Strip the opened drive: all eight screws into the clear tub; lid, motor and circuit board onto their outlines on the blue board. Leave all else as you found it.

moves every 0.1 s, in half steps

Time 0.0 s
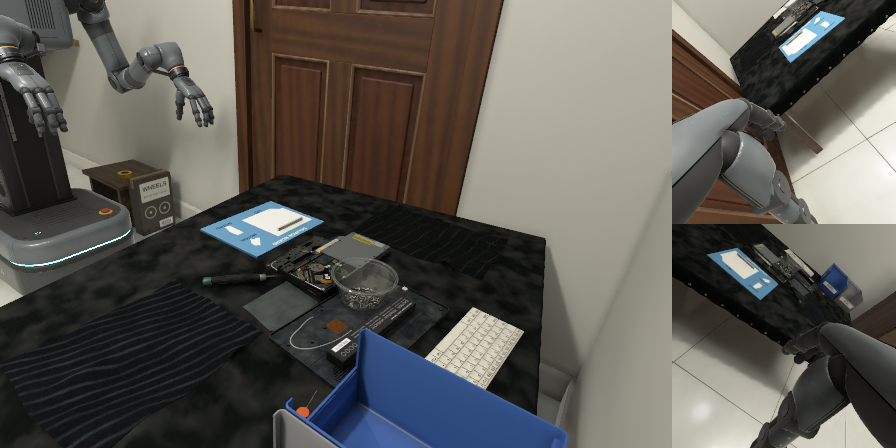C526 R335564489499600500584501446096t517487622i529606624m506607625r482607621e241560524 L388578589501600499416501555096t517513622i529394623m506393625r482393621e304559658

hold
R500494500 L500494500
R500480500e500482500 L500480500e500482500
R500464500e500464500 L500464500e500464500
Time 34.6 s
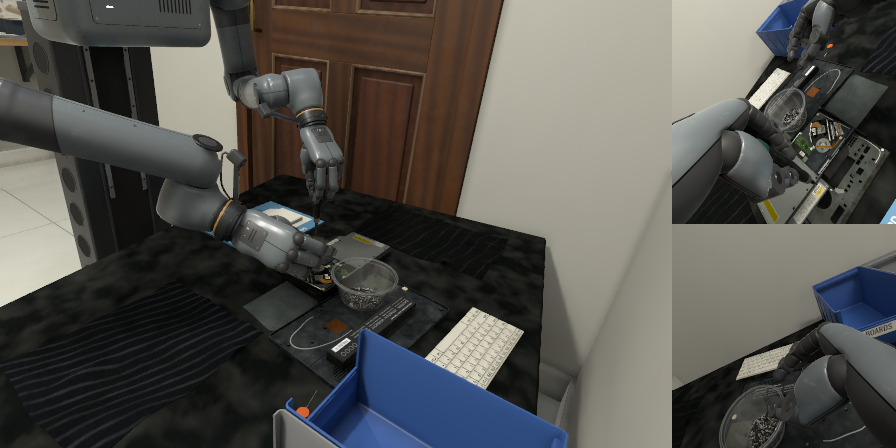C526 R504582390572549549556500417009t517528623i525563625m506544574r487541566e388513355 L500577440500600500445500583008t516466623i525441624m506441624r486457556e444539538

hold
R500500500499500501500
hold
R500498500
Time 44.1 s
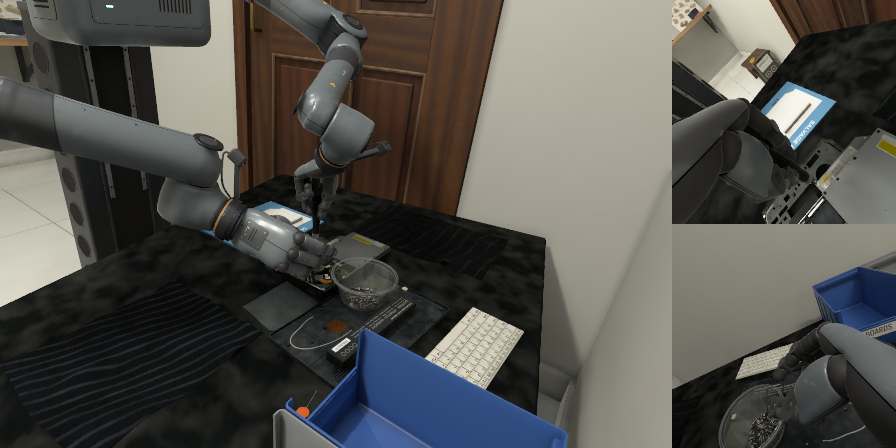C526 R504582390572550549556500417009t517529623i525564625m506544575r487540567e388513355 L501588441502600502558501419008t517466623i525442624m506441624r486457556e509506498

hold
hold
L499502501
L500504503499500501500
hold
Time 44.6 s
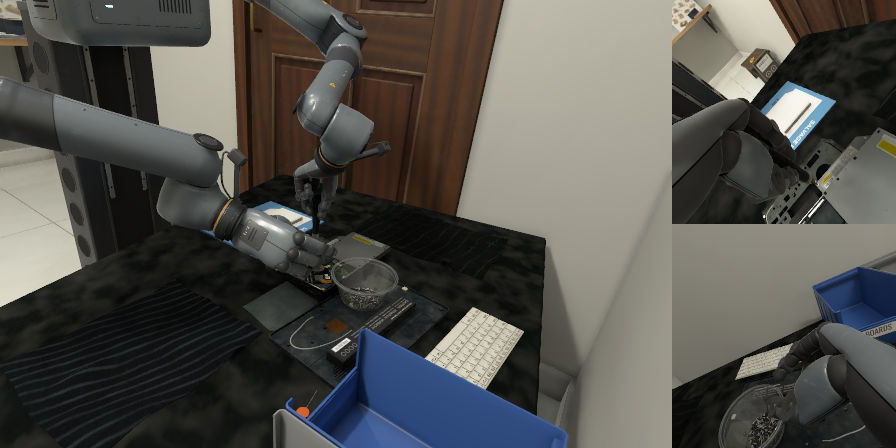C526 R504582390572550549556500417009t517529623i525564625m506544575r487540567e388513355 L501588441501600502558501419008t517466623i525442624m506441624r486457556e509506499

L500504500
hold
hold
L500504500501480501500
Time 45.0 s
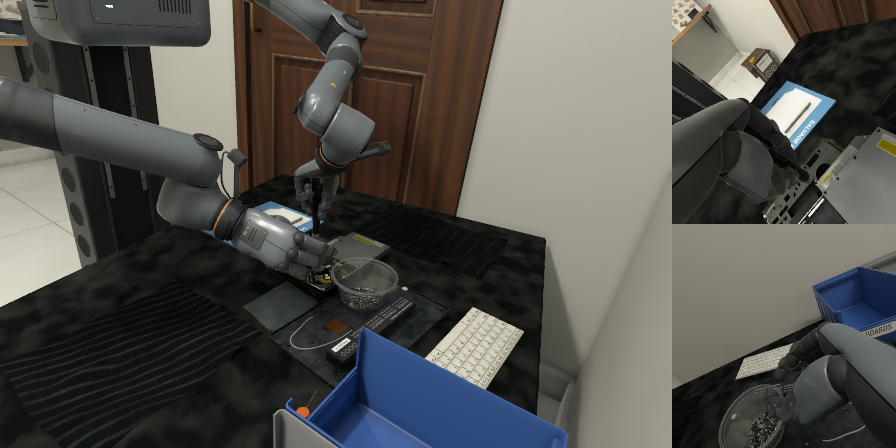C526 R504582390572550549556500417009t517529623i525564625m506544575r487540567e388513355 L501588441501600501558501419008t517466623i525442624m506441624r486457556e509506499

L500504500501458501500
L500504503500432500500
L500504506500412500500
L499504504500404500500e496502567
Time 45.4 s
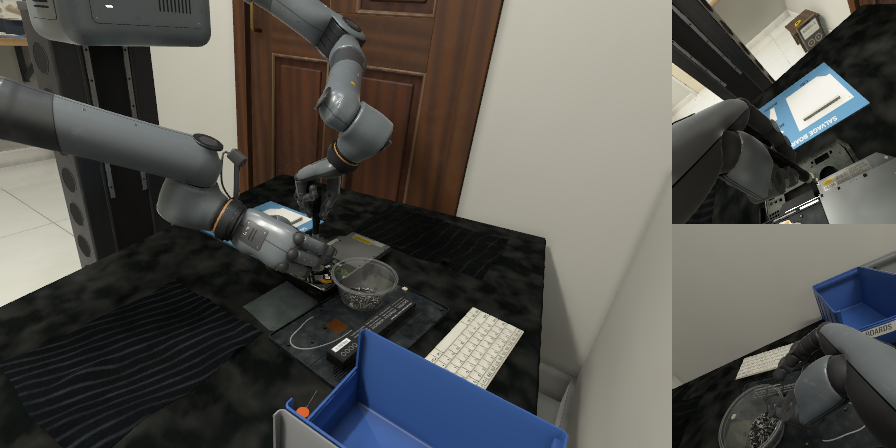C526 R504582390572550549556500417009t517529623i525564625m506544575r487540567e388513355 L501588441500600502589501454008t516466623i525442624m506441624r486457556e508508506

L500504503500406500500
L499504501500426500500
L499504501500450500500
L500504500500474500500
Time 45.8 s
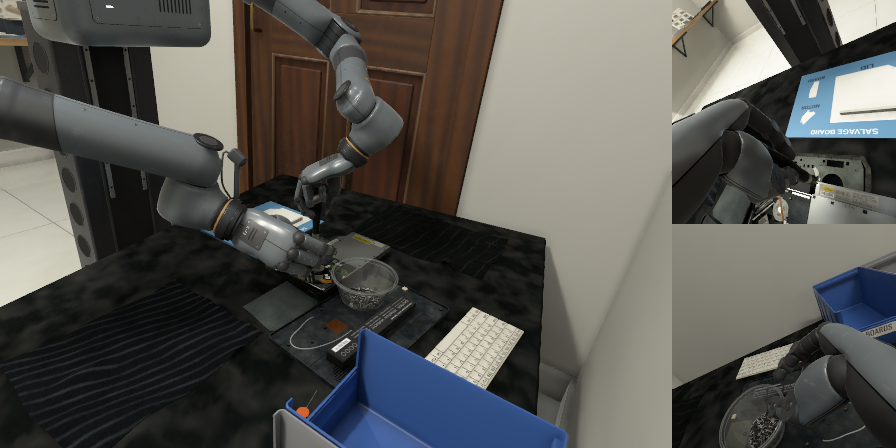C526 R504582390572550549557500417009t517529623i525564625m506544575r487540567e388513355 L500588441499600502600500507008t516466623i525442624m506441624r486457556e507508518

hold
hold
L500504503
L500504503499496501500
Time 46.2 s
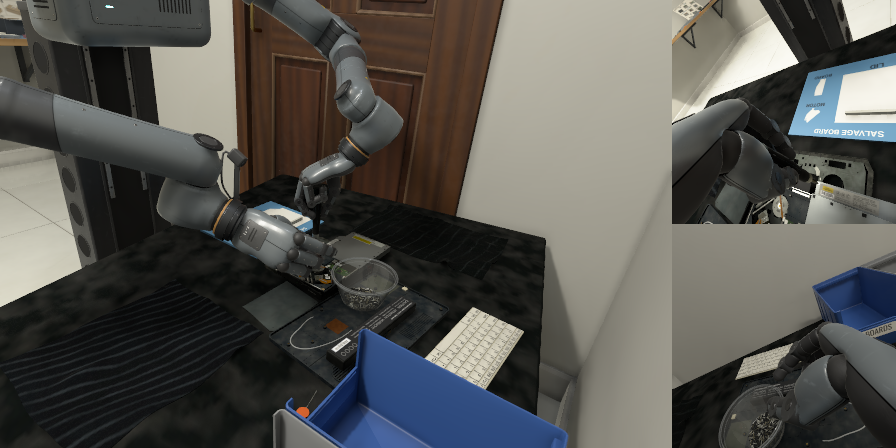C526 R504582390572550549556500417009t517529623i525564625m506544575r487540567e388513355 L500588441499600502599500511008t516466623i525442624m506441624r486457556e507508519

L500504503499480501500
L499504501500460500500
L499504501500434500500
L499504501500412500500
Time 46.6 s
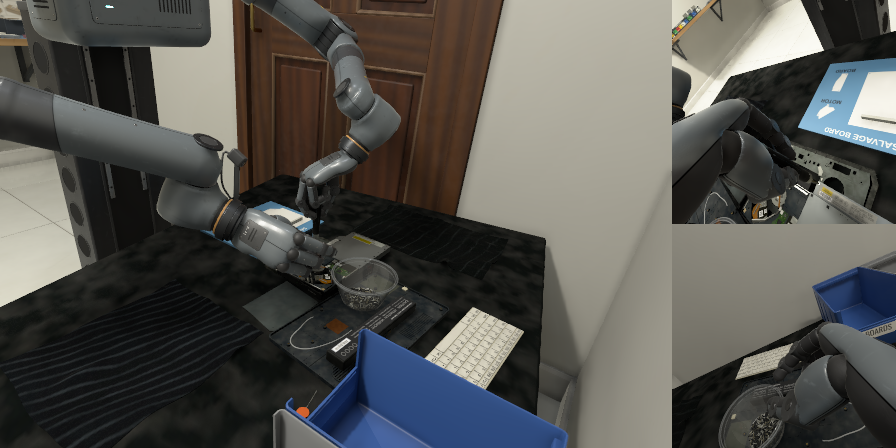C526 R504582390572550549556500417009t517529623i525564625m506544575r487540567e388513355 L500588441499600501592501539008t516466623i525442624m506441624r486457556e505507526

L497504500500402500500
L499506499500406500500
R500500500 L500506500500426500500
L501508504500452500500
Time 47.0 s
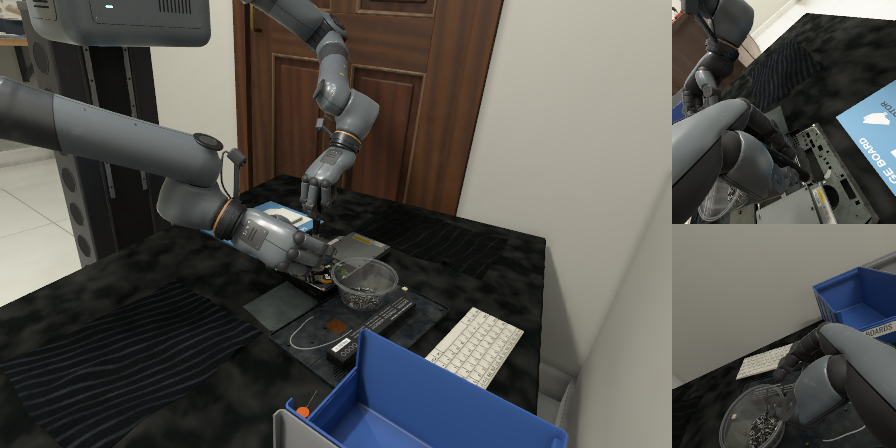C526 R504582390572550549557499418009t517529623i525564625m506544575r487540567e388513355 L500588440498600501549501587008t516466623i525442624m506441624r486457556e498506541

L501508504499476499500
hold
L501508501500498500500
L501508501
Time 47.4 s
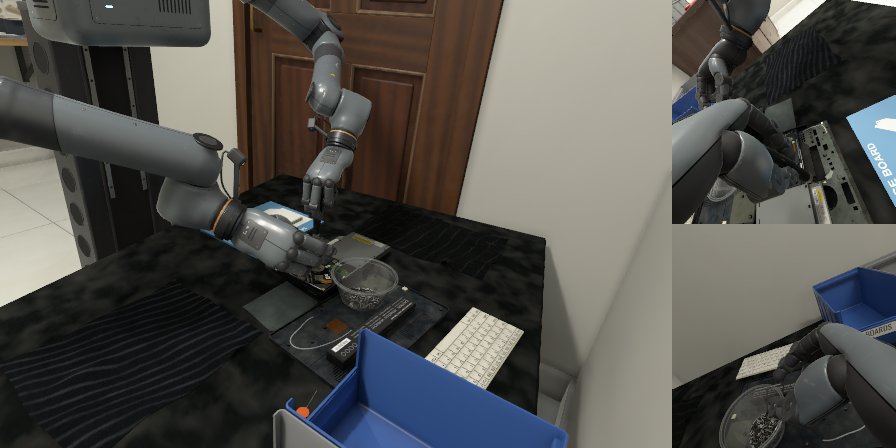C526 R504582390572550549556500417009t517529623i525564625m506544575r487540567e388513355 L500588440498600500540501592008t516466623i525442624m506441624r486457556e497506543

hold
L500506503500496500500
L500504500500480500500
L500504500500460500500
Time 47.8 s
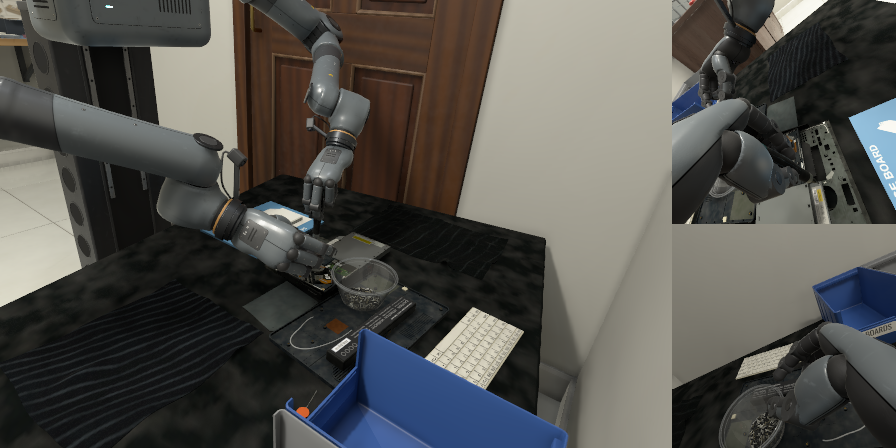C526 R504582390572550549556500417009t517529623i525564625m506544575r487540567e388513355 L500587440498600500534501594008t516466623i525442624m506441624r486457556e496507544

L501504501500436500500
L503504503500416500500e403572533
L501506501499404499500
L500508503500402497500
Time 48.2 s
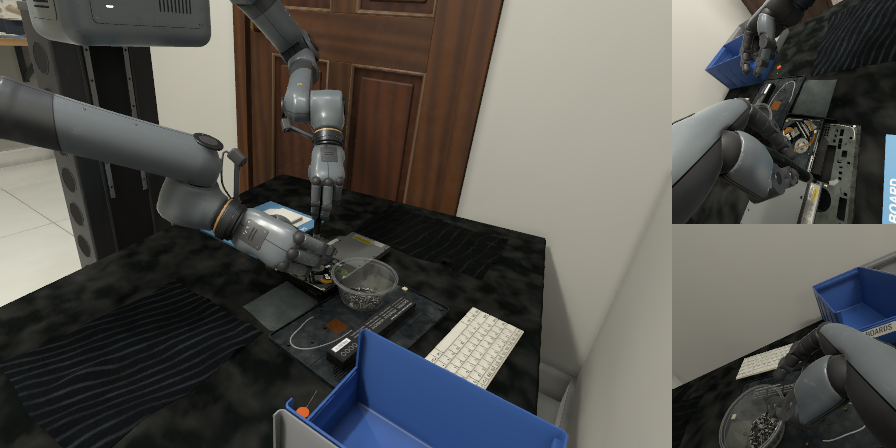C526 R504582390572550549556500417009t517529623i525564625m506544575r487540567e388513355 L501587440498600498477501597008t516466623i525442624m506441624r486457556e477520550

L499508501500422497500
L500508500500448497500
L500508500501474499500
hold
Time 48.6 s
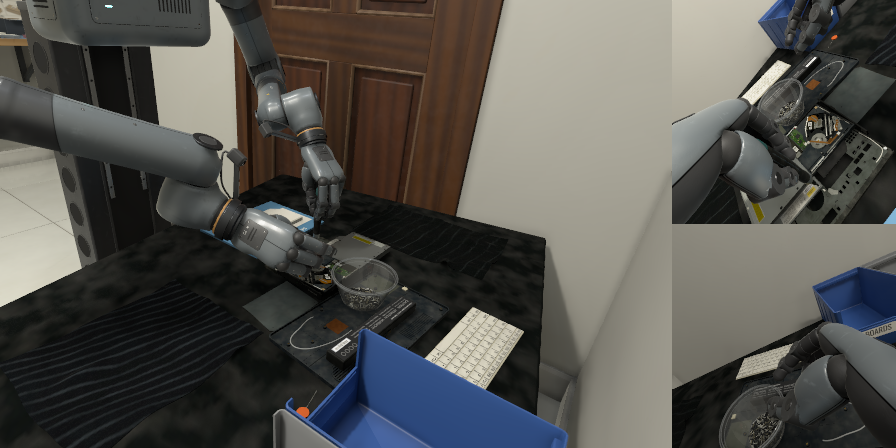C526 R504582390572550549556500417009t517529623i525564625m506544575r487540567e388513355 L501587440499600497440501580008t516466623i525442624m506441624r486457556e459532546

L500508503501498499500
hold
hold
L501506501500480500500
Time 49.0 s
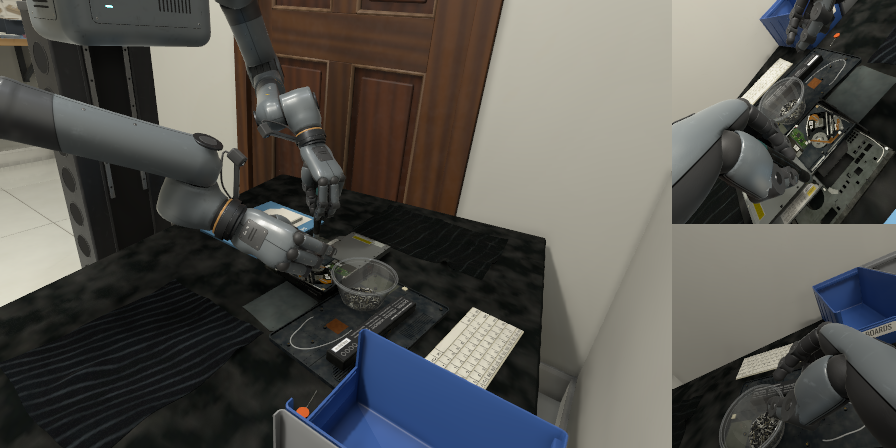C526 R504582390572550549556500417009t517529623i525564625m506544575r487540567e388513355 L501587440499600498440501580008t516466623i525442624m506441624r486457556e458532546

L500504500500458500500
L499502499501432499500
L499502499501412499500
L500502500501402499500e414536405
